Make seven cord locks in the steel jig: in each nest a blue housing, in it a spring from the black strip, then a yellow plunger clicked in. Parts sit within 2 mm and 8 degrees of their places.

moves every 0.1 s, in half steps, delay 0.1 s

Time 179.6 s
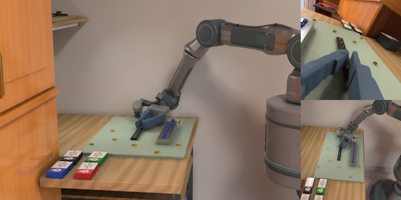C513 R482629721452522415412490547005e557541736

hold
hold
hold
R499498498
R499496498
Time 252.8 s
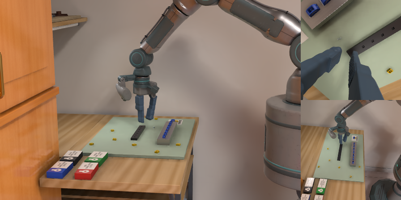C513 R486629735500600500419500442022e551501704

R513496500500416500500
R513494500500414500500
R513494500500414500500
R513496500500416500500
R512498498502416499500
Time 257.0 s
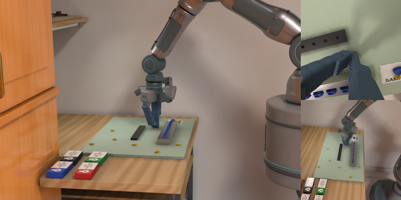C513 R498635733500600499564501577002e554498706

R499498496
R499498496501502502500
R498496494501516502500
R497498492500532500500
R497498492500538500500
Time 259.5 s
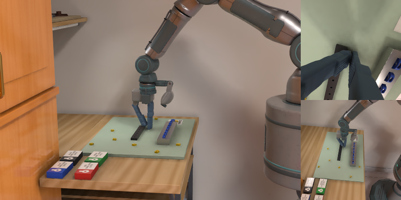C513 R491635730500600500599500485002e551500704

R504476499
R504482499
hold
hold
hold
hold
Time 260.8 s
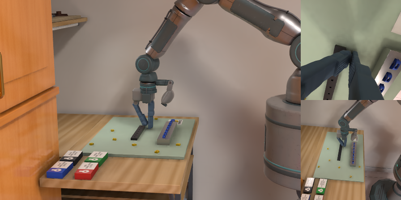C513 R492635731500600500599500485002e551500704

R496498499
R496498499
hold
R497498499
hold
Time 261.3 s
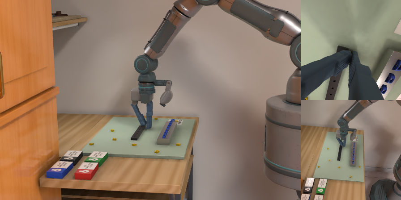C513 R490635731500600500599500485002e550501704

R500496500
R502494499
R502492499
R502492499
R500494500
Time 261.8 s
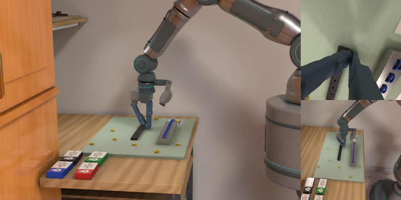C513 R490634731500600500599500485002e551501704

R500494500
hold
hold
hold
hold
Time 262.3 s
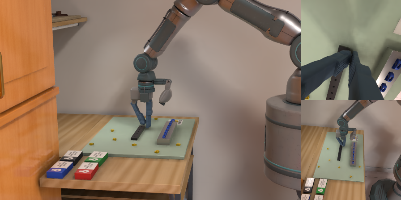C513 R490634731500600500599500485002e551500704

hold
hold
hold
R502496499
R500496500
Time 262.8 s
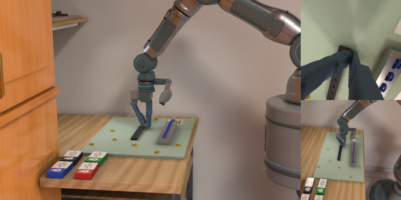C513 R490634731500600500599500485002e551500704

hold
R499496498
R499496498
hold
R500498500
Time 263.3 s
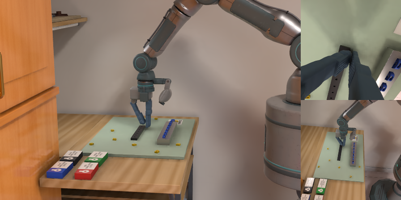C513 R490633731500600500599500485002e551500704

R500498500
R500498500
R500498500
R500498500
R500498500
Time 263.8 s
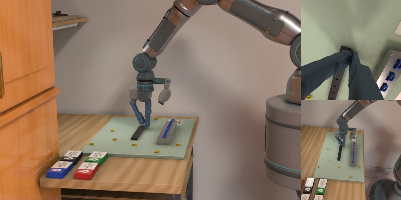C513 R489633731500600500599500485002e550501704

hold
R499496498
hold
hold
R502496499
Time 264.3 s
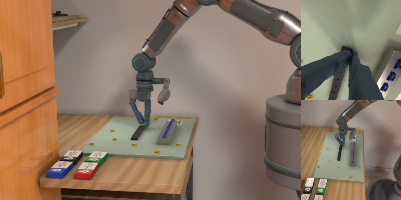C513 R488633731500600500599500485002e550501704

hold
R504494499
R504492501501500502520
R508490499
R512490498
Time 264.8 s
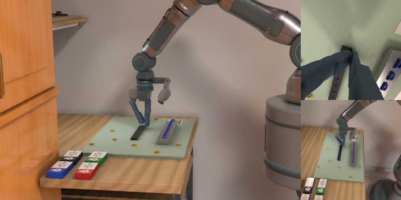C513 R489632731500600500599500485002e551500703

R510492498
hold
hold
hold
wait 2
R504492499500516500488
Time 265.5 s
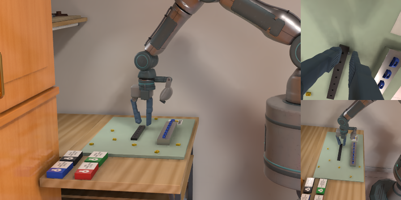C513 R490631731499600500599501485022e552498703

R504488499503536501500
R503486497503554503500
R505488496506568504500
R506490498506576504500
R506494498506580504500
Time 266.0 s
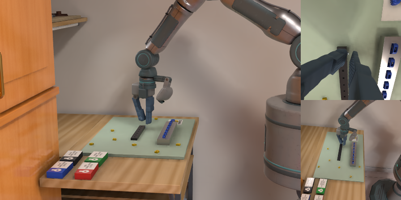C513 R491629731498600504583504444010e553495701

R506496498506580506500
R506498498508580505500
R508502497508582504500
R506504498506580504500
R506506498506568504500
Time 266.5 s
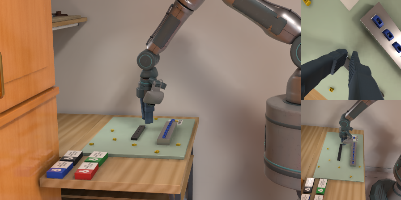C513 R492629730500599511523511403010e552495699

R506508498503554503500
R506508498503536503500
R504506499503522501500
hold
R502498499500504500500
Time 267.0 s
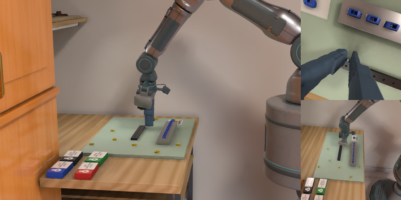C513 R493632730502599514487514402010e551496698

hold
hold
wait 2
R502506499
R502512499499498503500
R502514499
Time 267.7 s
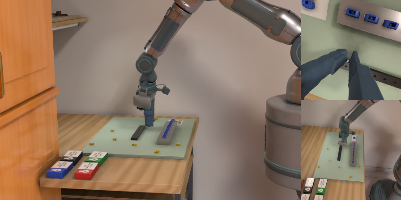C513 R493633730502599514485514402010e550497698

R502508499500500500500
R502504499
R502502499
R500500500
R497500499
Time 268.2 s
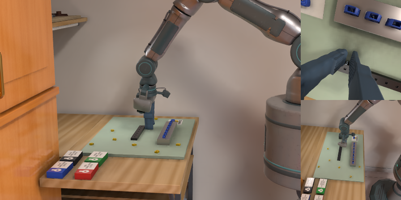C513 R493635730502599514486514402010e550498699

R496500499
R496500501
R499500503
R499500504
R500500506
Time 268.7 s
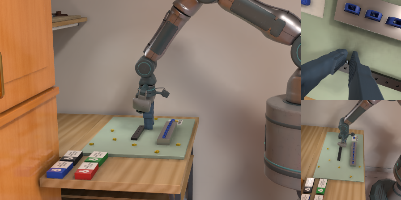C513 R492635730502599513486514402010e549499699

hold
R503500508
R503500509
hold
R503500508
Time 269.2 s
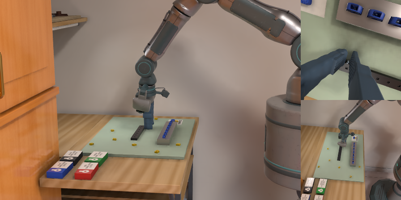C513 R492635731502599513486514402010e549499699

R503500508
R503500508
R505500507
R505500507
R505500507
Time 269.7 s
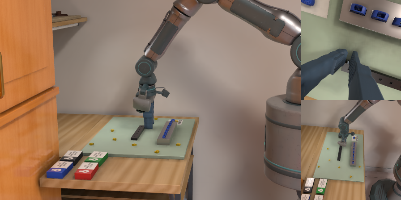C513 R492635732502599513486513402010e550499700

R503500508
hold
R504500505
R505500507
R503500508
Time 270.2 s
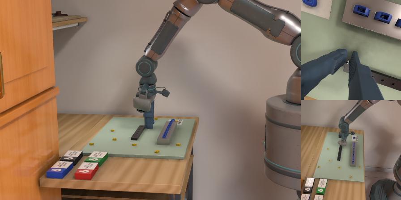C513 R492635734502599513486513402010e550499701

R503500508
hold
R504500505
R505500507
R505500507
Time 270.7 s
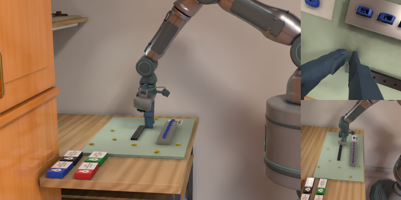C513 R493635735502599513486513402010e550500702

R503500508
R503500508
R503500508
R504500505
R504500505
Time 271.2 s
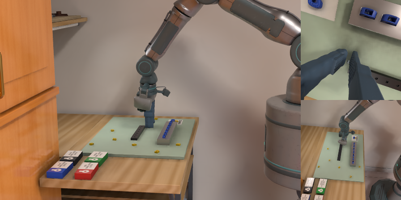C513 R493635736502599513486514402010e550500702

R503500508
R503500508
R502500506
R502500506
R502500506
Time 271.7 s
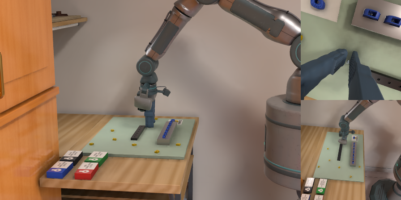C513 R493635738502599513486513402010e551500703

R503500508
hold
R504500505
hold
R502498499
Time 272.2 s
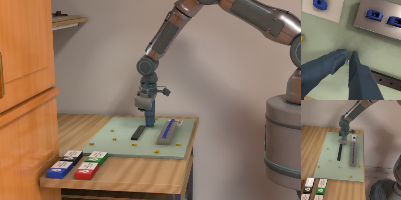C513 R493635739502599513486514402010e551500704

R501494496
R500488494500500500515
R500480494
R501476496
R503482497
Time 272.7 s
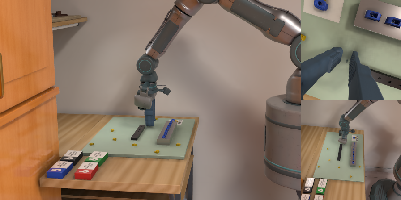C513 R493633738502599513486514402025e552498703

R504492499
hold
hold
hold
hold
R507492489491514499484
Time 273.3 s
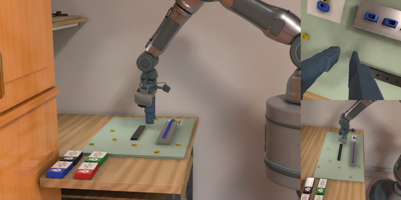C513 R493631738502599513486514402025e552497703

R510490480478530499500
R511488477468546499500
R512490479459558498500
R507492478452566496500
R504492482448570497500
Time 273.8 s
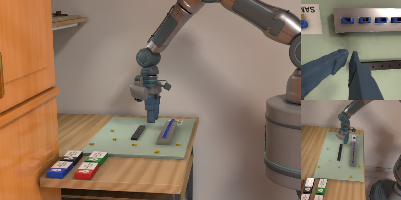C513 R495629733504599487451490414008e554499708

R499492485448570497500
R498492488448570497500
R495494491448570497500
R492494496448572497500
R491494499448572497500
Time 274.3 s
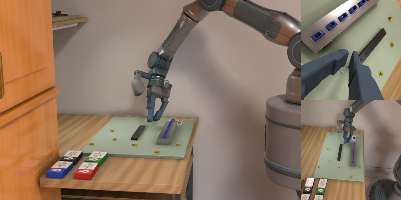C513 R494628730481580443409464480008e559508725

R490496502449570499500
R487496505451570499500
R484498508450570497500
R481498513450570497500
R481502518451568499500
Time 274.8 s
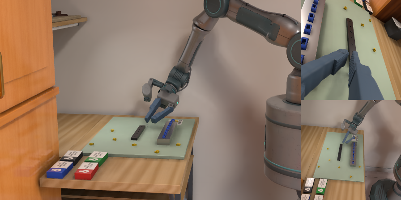C513 R491628732446555436416472547008e564513734

R482502521460558500500
R484504521468546499500
R487502517478532499500
R490504512487520500500
R495502504494510500500
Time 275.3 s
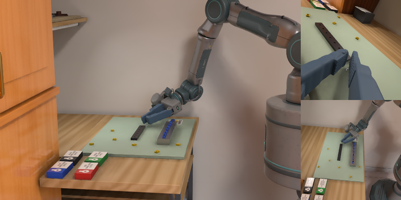C513 R486629737422538451445494583008e566518738

hold
R501496497
hold
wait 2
R499496496
hold
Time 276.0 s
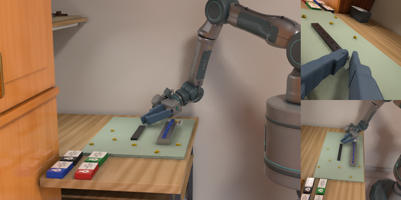C513 R486629738420537453447496585008e566519738

R499496496
hold
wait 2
R501504497
R501510497
R501510497
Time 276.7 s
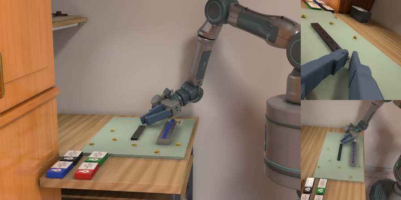C513 R485630738420537453447495585008e566520738

R501506497
hold
hold
R501498497500500500503
R503498497500500500503
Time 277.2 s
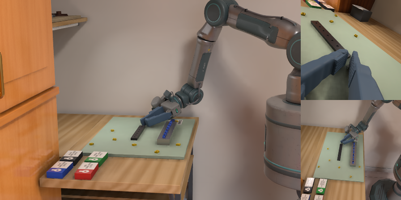C513 R485631738420537453447495585008e565521739

R501498497500500500503
R501500497500500500497
hold
R501500497
hold
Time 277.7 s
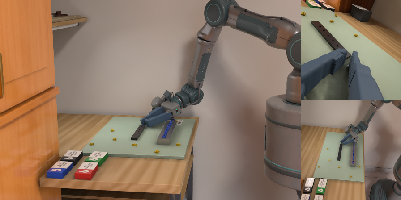C513 R485632738420537452447496585006e565522739

hold
hold
hold
R501500497500500500494
hold
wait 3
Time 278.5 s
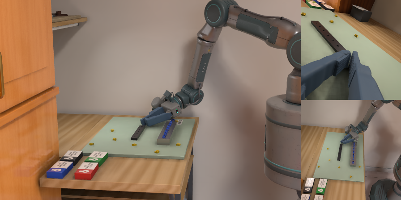C513 R485632738420537452447496585003e565522739

hold
hold
hold
R501498497
R503496497
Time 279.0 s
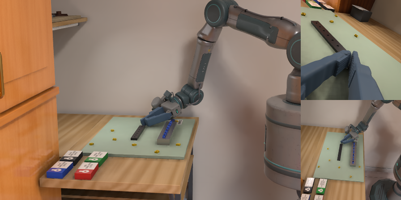C513 R485632738420537452447496585002e565522739

R503492497
R501488497
R501484497
R502480493
R505474479502496499500
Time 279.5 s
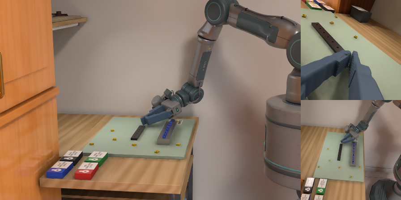C513 R486629737420537452447496585002e566519738

R510466458502490499500
R520464431500486500500
R527464410498482501500
R532468395498478501500
R534474388500474500500
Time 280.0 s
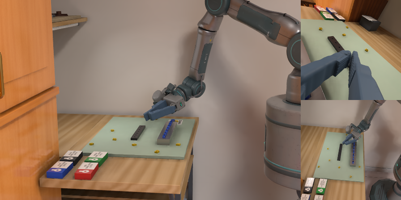C513 R490622722426537444439496579002e565511733

R535482383500474500500
R535490383498474501500
R535498383498474501500
R534506388500476500500
R531512404500480500500
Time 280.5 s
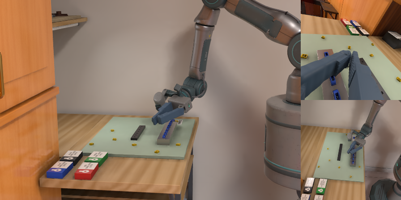C513 R500619689441537428421495562002e559504721

R525516427498484501500
R517516453498488501500
R509514473
hold
R503500497
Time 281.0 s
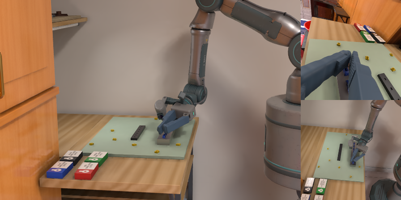C513 R504623677448537423417496555002e554507717

R502498499
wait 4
R502498499
hold
hold
R502500499508498505500
R503502501514498510500
R502504499510500509500
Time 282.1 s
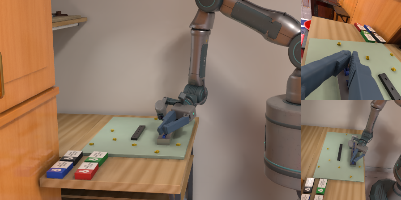C513 R504624677447538424416493554002e554506717

R502504499
hold
hold
hold
R501500497
R501502497
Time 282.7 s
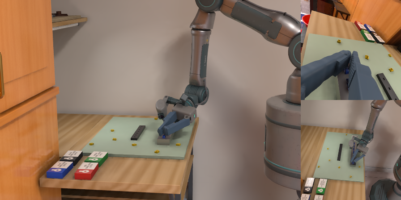C513 R504625677446539425417488554002e554507717

R501502497
hold
hold
R502500499500500500509
hold
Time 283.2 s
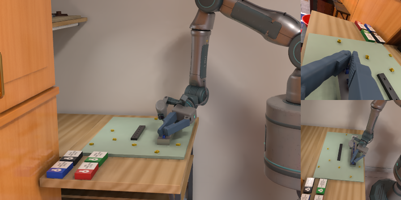C513 R504625677446539425417488554002e554507717

R502500499502500499510
R501500497502500499503
hold
R502496499
R502492499
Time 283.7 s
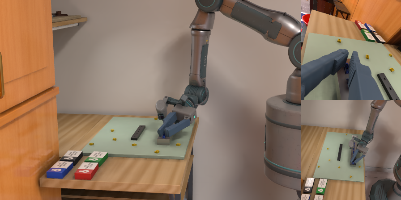C513 R504625677446539425417488554008e554507717

R502486499
R501476497
R500450500
R500422500
R502410499
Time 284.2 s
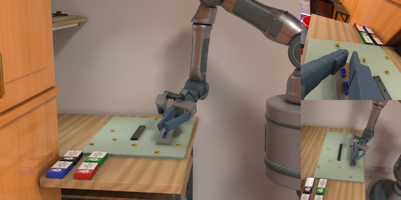C513 R504615677446539426417488554008e558498714

R501408497
R501410497
R502410499
R502410499
R502414499
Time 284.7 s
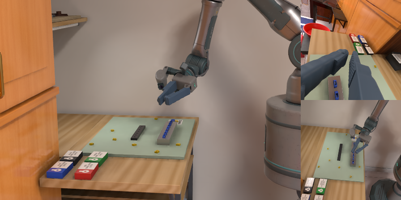C513 R504594677446540426417488554008e568482708

R501446497
R501480497
R500498500498500501500
R500500500
B500501500
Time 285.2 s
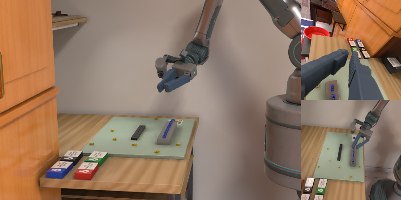C513 R504585677446539425417488554008e575475703

B497508500
B493522500
B488537500
B485548501
B483553501
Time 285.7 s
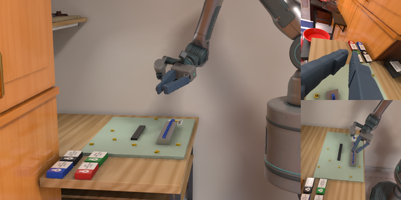C513 R502585666446539425417488554008e573475694

B483553501
B484547501
B488537501
B493522500
hold
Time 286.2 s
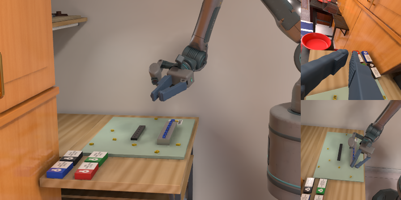C513 R499585640446539425417488554008e569475668

hold
hold
hold
hold
hold
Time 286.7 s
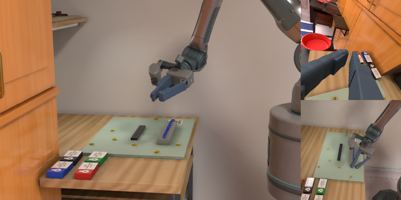C513 R499585640446539425417488554008e569475666

hold
R502500499
R502506499e498512501
R502518499e498522501
R502530499e498536501
R501540497e496544501
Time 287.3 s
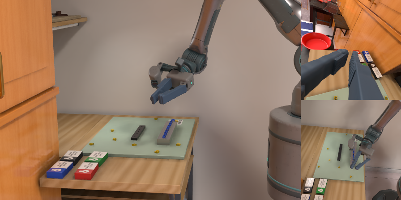C513 R499588640446539425417488554008e569477666

R501550497e493552505
R502552499e491552505
R502546499e495548504
R502540499e498544501
R502538499e498544501
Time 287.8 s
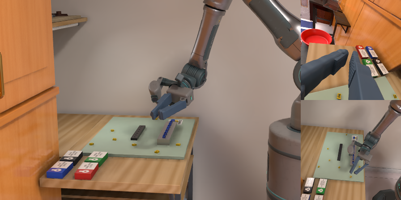C513 R499602640446539425417488554008e568491667

R502536499e500542500
R502538499e500542500
R501540497e498544501
R501540497e498544501
R502542499e496546501
